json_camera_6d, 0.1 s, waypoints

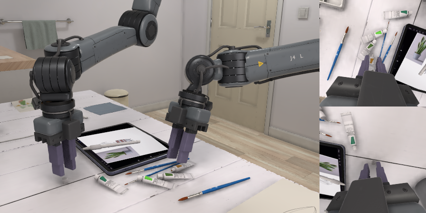R -213 134 673, 0 96 29, -52 25 -82, 23. L 43 118 722, -25 97 5, -68 -21 70, 23. Base. Camera 363, 0 -96 -29
{"right": {"position": [-0.213, 0.134, 0.673], "rotation": [0.853, 0.152, -0.500, -0.522, 0.248, -0.816], "gripper": 0.023}, "left": {"position": [0.043, 0.118, 0.722], "rotation": [-0.690, -0.144, -0.709, -0.679, -0.209, 0.704], "gripper": 0.023}, "base": [0.000, 0.000, 0.000]}

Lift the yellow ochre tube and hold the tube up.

{"right": {"position": [-0.213, 0.135, 0.673], "rotation": [0.849, 0.154, -0.506, -0.529, 0.248, -0.811], "gripper": 0.023}, "left": {"position": [0.043, 0.118, 0.723], "rotation": [-0.690, -0.143, -0.710, -0.679, -0.210, 0.703], "gripper": 0.023}, "base": [0.000, 0.000, 0.000]}
